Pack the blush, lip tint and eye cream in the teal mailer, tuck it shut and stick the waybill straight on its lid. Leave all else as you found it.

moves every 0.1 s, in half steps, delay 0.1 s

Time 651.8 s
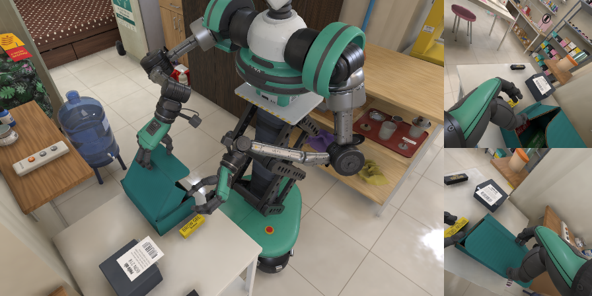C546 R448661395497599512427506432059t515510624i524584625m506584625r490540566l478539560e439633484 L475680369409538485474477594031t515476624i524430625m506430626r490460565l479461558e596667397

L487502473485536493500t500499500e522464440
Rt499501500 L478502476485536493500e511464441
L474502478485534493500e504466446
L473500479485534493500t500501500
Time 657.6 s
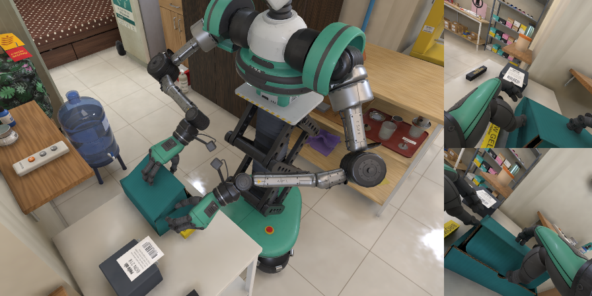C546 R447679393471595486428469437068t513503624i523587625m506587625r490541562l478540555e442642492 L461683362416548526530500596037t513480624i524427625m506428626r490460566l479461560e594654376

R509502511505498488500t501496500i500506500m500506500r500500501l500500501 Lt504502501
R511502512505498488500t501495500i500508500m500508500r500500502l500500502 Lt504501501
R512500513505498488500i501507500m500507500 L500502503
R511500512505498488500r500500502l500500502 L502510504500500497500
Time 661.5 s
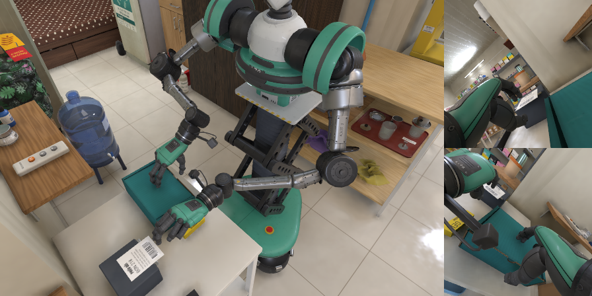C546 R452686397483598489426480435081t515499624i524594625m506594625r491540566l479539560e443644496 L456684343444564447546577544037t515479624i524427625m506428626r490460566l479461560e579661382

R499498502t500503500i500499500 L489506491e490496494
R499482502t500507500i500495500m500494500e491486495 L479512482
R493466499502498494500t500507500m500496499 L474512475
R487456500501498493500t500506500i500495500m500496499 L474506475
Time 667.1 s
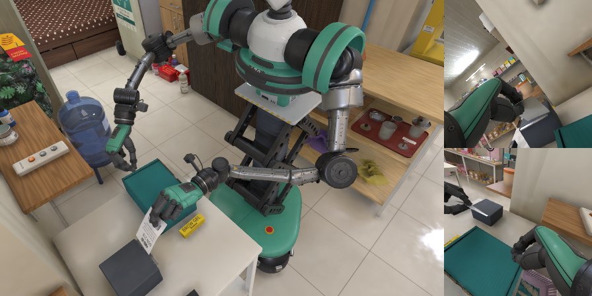C546 R424672397532591472437498423000t515541624i523551625m507550625r490541560l478540554e435630513 L452669352441559445543581540000t515459624i524448625m506447625r490458557l478459551e578660381

L492504601488502511500e492526538
L493502610488504514500e489524538
L493502610488504514500t500494498i499504498m500504498l500499500e485524542
L493504604488504514500t501492497e483522541
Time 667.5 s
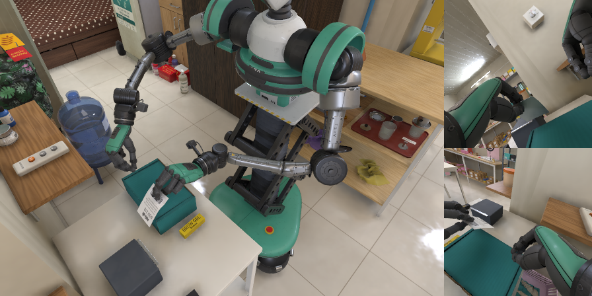C546 R424672397532591472437498423000t515541624i523551625m507550625r490541560l478540554e435630513 L451669374435549442536587532000t515459624i524448625m506447625r490457556l478459551e575666390

L493502591490502512500e482518537
L494504571492502509500i499506498m499505498
L495504551493502505500
L500512531495502503500
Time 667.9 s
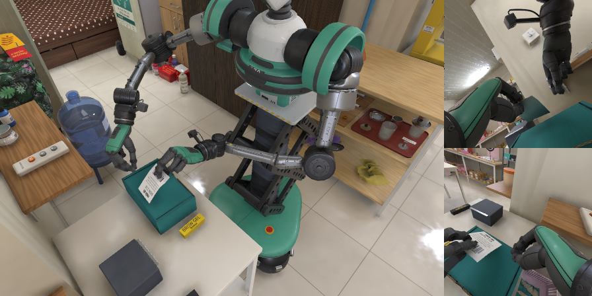C546 R424672397532591472437498423000t515541624i523551625m507550625r490541560l478540554e435630513 L450669389431541440531591527000t515459624i524448625m506447625r490457556l478458551e572668395

L500520516t500493498i498504499
L500522506t500495499i498503499m500503498
L500512500
hold
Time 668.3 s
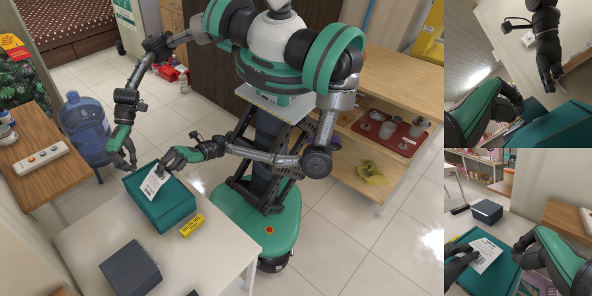C546 R424672397532591472437498423000t515541624i523551625m507550625r490541560l478540554e435630513 L449672392430539440530592525000t515459624i523448625m506447625r490457556l478458551e571669397

hold
L498510499509496508500
L497520497517492514500
L500526500514494512500
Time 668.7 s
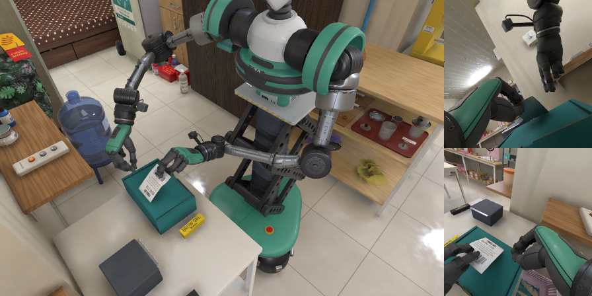C546 R424672397532591472437498423000t515541624i523551625m507550625r490541560l478540554e435630513 L449674392430539440526592529000t515459624i523448625m506447624r490457556l478458551e571670398

L503526503
L506524505502498501500
L508524507
L508524507
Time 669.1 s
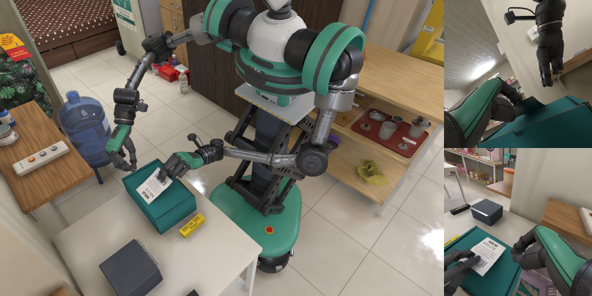C546 R424672397532591472437498423000t515541624i523551625m507550625r490541560l478540554e435630513 L450679392430539440521592534000t515459624i523448625m506447624r490457556l478458551e569670401

L506522505
L505514504
hold
hold
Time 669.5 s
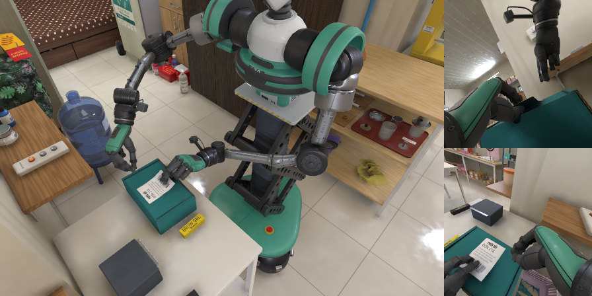C546 R424672397532591472437498423000t515541624i523551625m507550625r490541560l478540554e435630513 L451683393430539440522592534000t515459624i523448625m506447624r490457556l478458551e570671402

hold
R509500489
R518502476
R528502464
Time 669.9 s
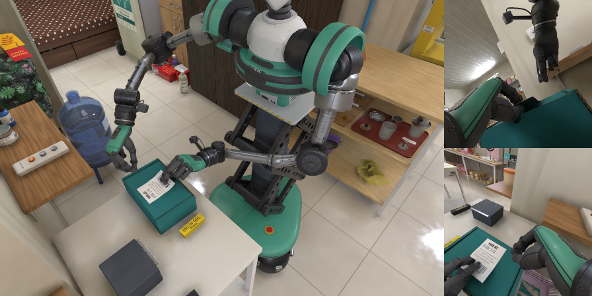C546 R426672395532591472437498423000t515541624i523551625m507550625r490541560l478540554e435631511 L451683393430539440522591534000t515459624i523448625m506447624r490457556l478458551e570671402

R534502458
R535506456
R534510458
R533518465
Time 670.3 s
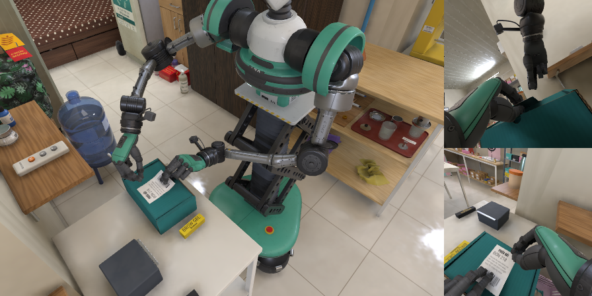C546 R433673386532591472437499423000t515541624i523551625m507550625r490541560l478540554e436634503 L451683393430539440522591534000t515459624i523448625m506447624r490457556l478458551e570671402

R529524472
R521528481
R515526489
R509522492
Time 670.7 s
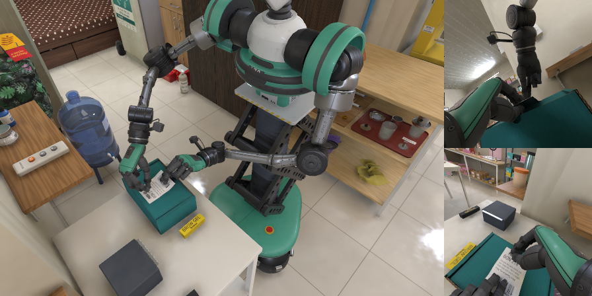C546 R437678381532591472437499423000t515541624i523551625m507550625r490541560l478540554e438637499 L451683393430539440522591534000t515459624i523448625m506447624r490457556l478458551e570671402

R505516497
R503516500
R500516500
R500518500
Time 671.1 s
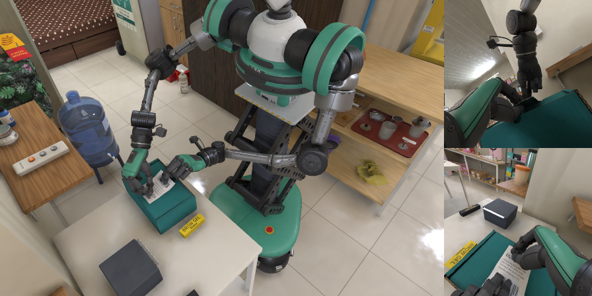C546 R438682380532591472437498423000t515541624i523551625m507550625r490541560l478540554e439639498 L451683393430539440522591534000t515459624i523448625m506447624r490457556l478458551e570671402

R502522501
R500522503
R502522504
hold
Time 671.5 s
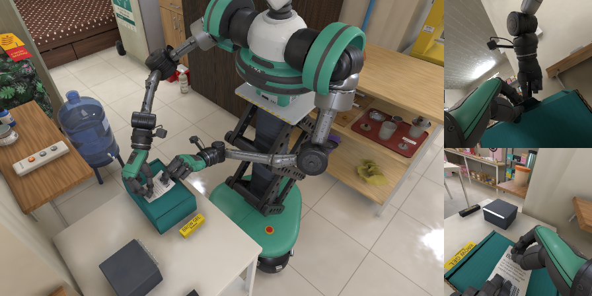C546 R438682380531590471437497423000t515541624i523550625m506548623r490541560l478540554e439639498 L451683393430539440522592534000t515459624i523448625m506447624r490457556l478458551e570671402

Rt500503499
Lt500496499i500502499m500503499
R502520504m499501502 L498498499t500499500i500501500m500501500
R502518504e499496502 L497496497t500501500i500499500m500499500
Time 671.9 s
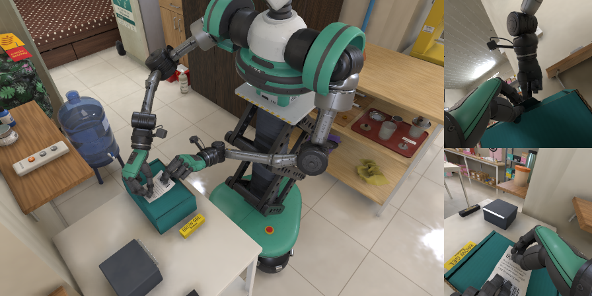C546 R438682380531591471437497423000t515540624i523550625m506548623r490541560l478540554e439640498 L451683393430539440522592534000t515460624i523448625m506447625r490457556l478458551e570671402

L498490499t500501500i500499500
Rm500501502 L500486500t500502500i500498500m500498500
L502488501t500503500i500497500m500497500
L502488501t500505499i500492500m500494500r500501501l500501501
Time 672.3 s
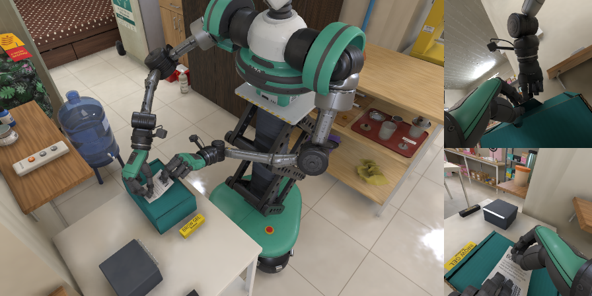C546 R438682380531590471437497423000t515541624i523550625m505548623r490541560l478540554e439638497 L451681393430539440522592534004t515464625i523446625m506444625r490457556l478458551e570671402

Lt500511499i500488500m500489500r500500503l500500503
L502496504t500510499m500491501r500501504l500501504
L503498505t500508499r500501503l501502506
Lr500503504
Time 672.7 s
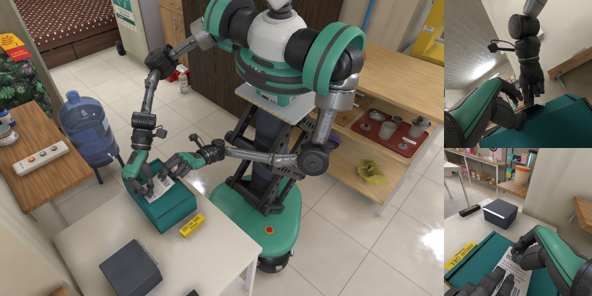C546 R438682380531590471437498423000t515540624i523550625m505546622r490541560l478540554e439639497 L451680393430539440521592534026t515475624i523434625m506434625r490458560l478460556e570671402

Lt500502499r500502504l500500502
L503502505r500501505l500500502
Lt500501500r500500502
Rt501503499 L503502505t500501500r500500502
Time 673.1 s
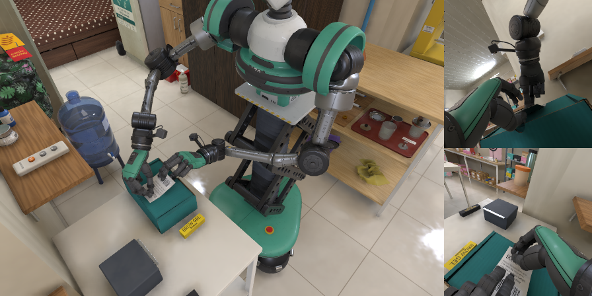C546 R438682380531591471437498423000t515540624i523550625m505546622r490541560l478540554e439639497 L451679393430538440521592534026t515475623i523434625m506434626r490460565l478460559e570671402

L503502505l501501501
L503502505t500500501
hold
Rm500504503 L503502503
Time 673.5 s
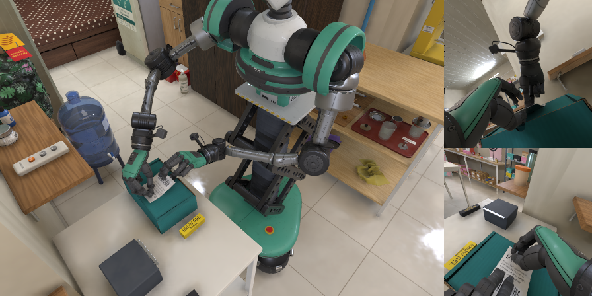C546 R438682380531591471437498423000t516540624i523550625m505546622r490541560l478540554e439639497 L452680394430539440522592534025t515474624i523434625m506434626r490460566l479461560e571671402

hold
R499518504 L500500500t500499500
Rt500503499 Lt500499500
Rm500503503
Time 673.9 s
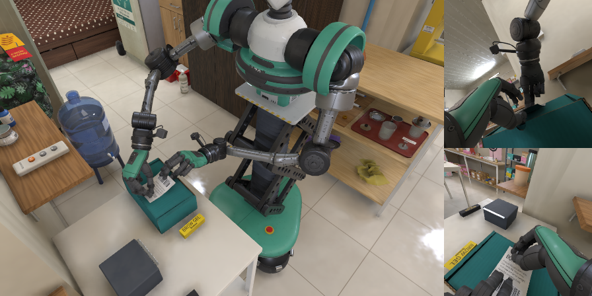C546 R438682380531590471437498423000t516540624i523550625m505546622r490541560l478540554e439639497 L452680394430539440522592534025t515474624i523434625m506434626r490460566l479461560e571671402

Lt500499500
hold
hold
hold
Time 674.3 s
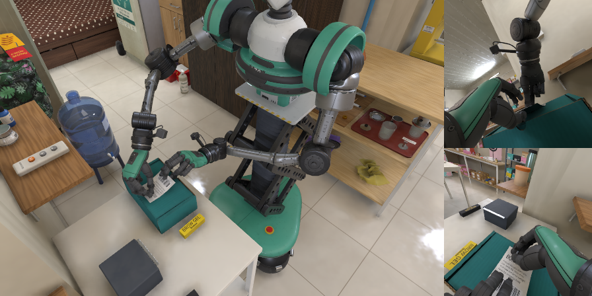C546 R438682380531590471437498423000t516540624i523550625m505546622r490541560l478540554e439639497 L452680394430539440522592534024t515473624i523434625m506434626r490460566l479461560e571671402

L497502500
L496502499
hold
hold
hold
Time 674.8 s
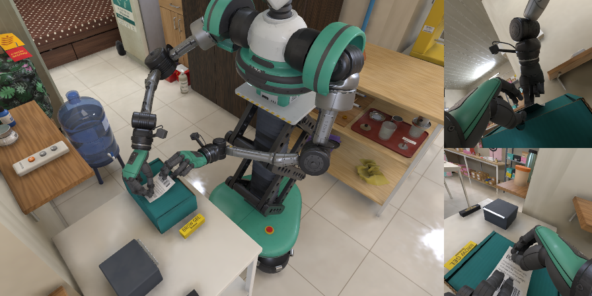C546 R438682380531590471437498423000t516540624i523550625m505546622r490541560l478540554e439639497 L452680394430539440522592534024t515473624i523434625m506434626r490460566l479461560e571671402

L505500504
L511500509
Rt500504499 L518502516
R499516504 L524500521
R499510504 L533496523
